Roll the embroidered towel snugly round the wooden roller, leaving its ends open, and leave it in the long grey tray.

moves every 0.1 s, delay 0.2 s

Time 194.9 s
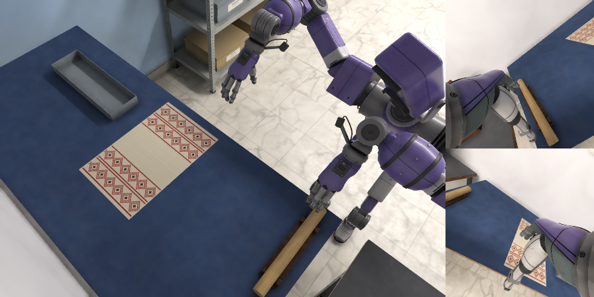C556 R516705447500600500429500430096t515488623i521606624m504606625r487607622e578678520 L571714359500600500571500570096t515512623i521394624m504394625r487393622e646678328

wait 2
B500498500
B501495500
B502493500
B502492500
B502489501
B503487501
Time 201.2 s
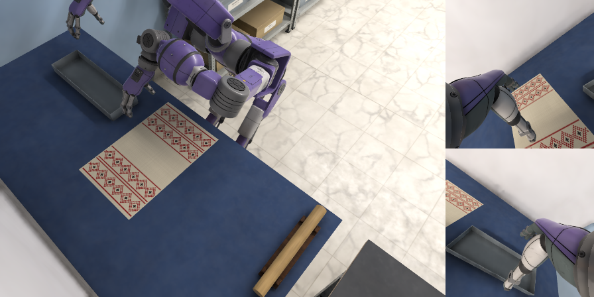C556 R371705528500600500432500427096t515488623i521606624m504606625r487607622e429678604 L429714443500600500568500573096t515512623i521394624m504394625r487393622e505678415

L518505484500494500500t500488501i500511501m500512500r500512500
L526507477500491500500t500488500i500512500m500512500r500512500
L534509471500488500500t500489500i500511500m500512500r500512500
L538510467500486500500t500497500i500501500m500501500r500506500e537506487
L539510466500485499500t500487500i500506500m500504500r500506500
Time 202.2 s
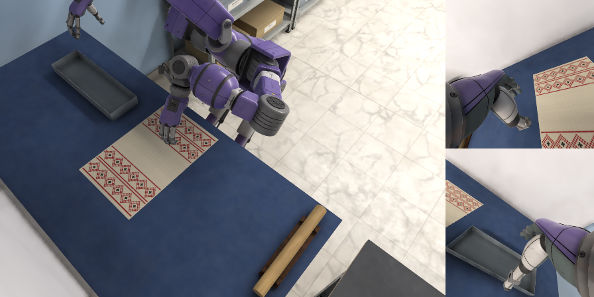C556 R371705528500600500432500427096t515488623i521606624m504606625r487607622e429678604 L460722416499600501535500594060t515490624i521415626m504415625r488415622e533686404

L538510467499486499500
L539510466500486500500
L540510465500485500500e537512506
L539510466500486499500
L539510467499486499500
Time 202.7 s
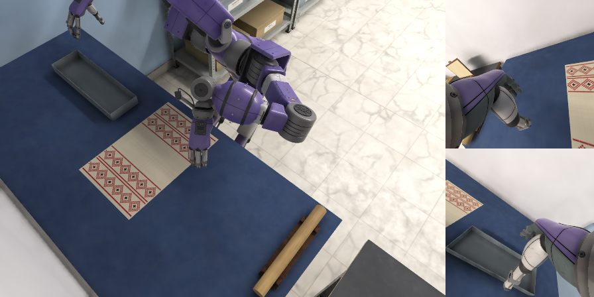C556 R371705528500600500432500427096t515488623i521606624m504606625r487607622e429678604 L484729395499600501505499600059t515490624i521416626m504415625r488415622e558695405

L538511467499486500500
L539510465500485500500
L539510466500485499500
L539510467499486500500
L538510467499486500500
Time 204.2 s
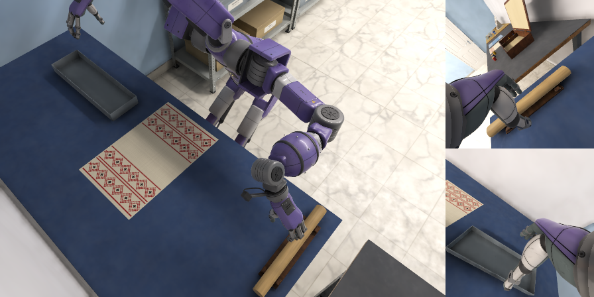C556 R371705529500600500432500427096t515488623i521606624m504606625r487607622e429678604 L548746339499600501430499572060t515491624i521416626m504415625r488415622e580708413

L511518488499495500500
L505515495
L501509499
L500503500500500500500
hold
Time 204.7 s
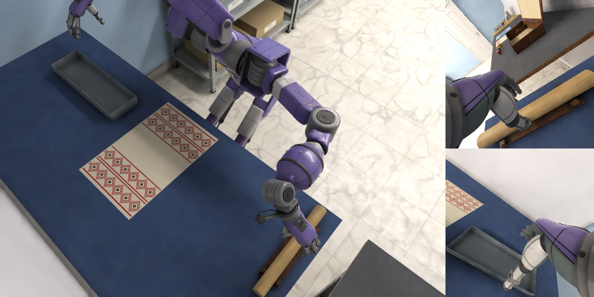C556 R371705528500600500432500427096t515488623i521606624m504606625r487607622e429678604 L555755333500600500424500565060t515491624i521416626m504415625r488415622e578710412

L499500500
hold
hold
L500504500
L500509500
L500515501
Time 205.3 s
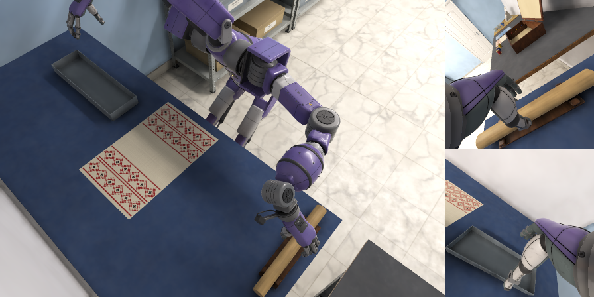C556 R371705528500600500432500427096t515488623i521606624m504606625r487607622e429678604 L555755333500600500424500565060t515491624i521416626m504415625r488415622e578710412

L499520502t500498500i500502500m500503500r500503500
L500521501t500495500i500504500m500505500r500505500
L500520501i500505500m500505500r500505500
L500515500t500496500i500505500m500505500r500505500
L500509500t500496500i500505500m500505500r500505500
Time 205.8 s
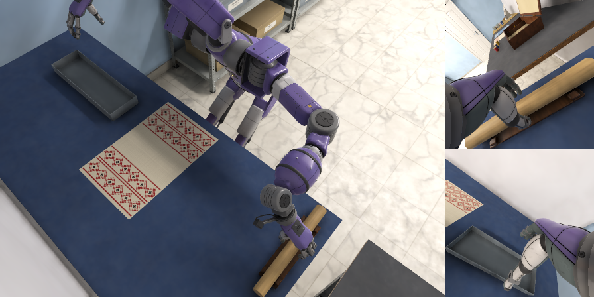C556 R371705528500600500432500427096t515488623i521606624m504606625r487607622e429678604 L555766333500600500424500565052t515487625i521420626m504420625r488419622e579712412

L500504500t500496500i500505500m500505500r500505500
Lt500496500i500506500m500505500r500505500
L500500500t500496500i500506500m500505500r500505500
Lt500496500i500506500m500505500r500505500
Lt500499500i500501500m500505500r500505500
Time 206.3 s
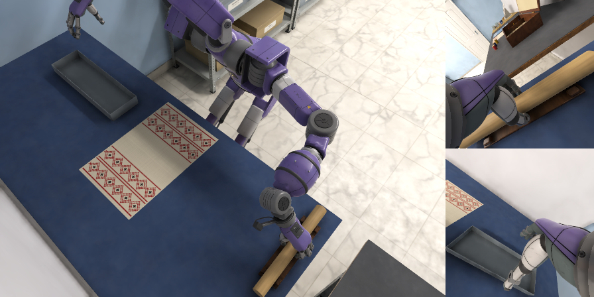C556 R371705528500600500432500427096t515488623i521606624m504606625r487607622e429678604 L555768333500600500424500565040t515482625i521427626m504426625r488426622e578712412

Lt500495499i500503499m500501499r500506500
Lt501485497i500508498m500502499r500502499
L500497500t502475494i500513497m500505498r500503499
L499492500t502474493i500513496m500506498r500504499
L497485502500501500500t501474493i499515496m500507498r500504499
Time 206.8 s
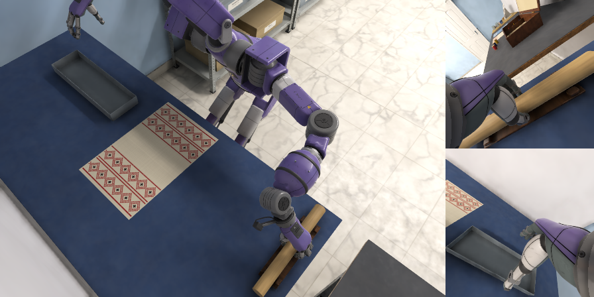C556 R371705528500600500432500427096t515488623i521606624m504606625r487607622e429678604 L555768333500600500424500565035t516480624i521430625m504429625r487430622e578712412

L493480504500502500500
L486480508500505500500m500507498
L476483513500508500500
L466490519500511500500e502496501
L459495523500514500500e500497499
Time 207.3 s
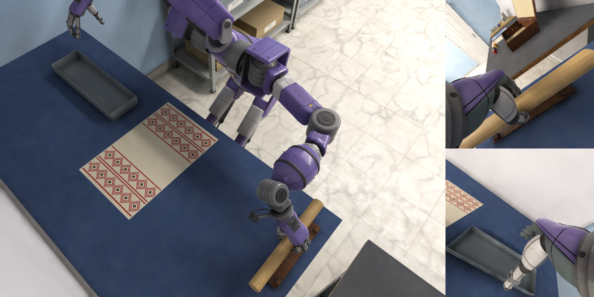C556 R371705528500600500432500427096t515488623i521606624m504606625r487607622e429678604 L548759337500600500429500571034t516479624i520430625m504430625r487430622e579711413

L454498526500515500500e497498497
L454500527500515500500e494498495
L454499525501515500500e491496494
L453499526501515500500e488496493
L454500526501515500500t499475493e486497492
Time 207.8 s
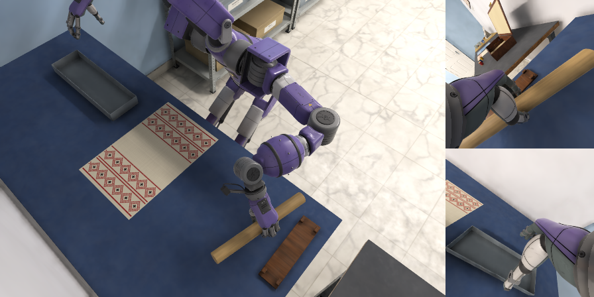C556 R371705528500600500432500427096t515488623i521606624m504606625r487607622e429678604 L524758351500600500451500587034t516479624i520430625m504430625r487430622e577710411

L455500525500515501500e484497491
L454499525500515501500e482496491
L453498526500515500500e477494489
L454499526501515500500
L454499526501515501500
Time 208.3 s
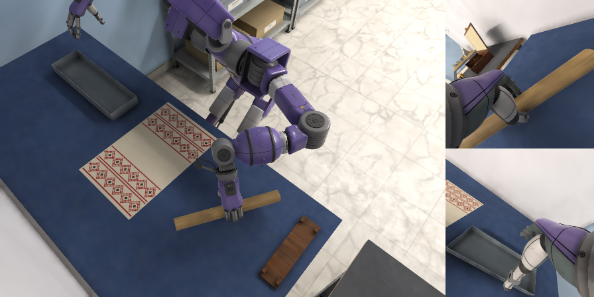C556 R371705528500600500432500427096t515488623i521606624m504606625r487607622e429678604 L498758365500600499478501598034t516480624i520430625m504430625r487430622e567707406

L453499526500515501500
L455499525500515500500
L455499526500515500500e468493493
L454499526500515500500e467493494
L453499526500516500500e464495496
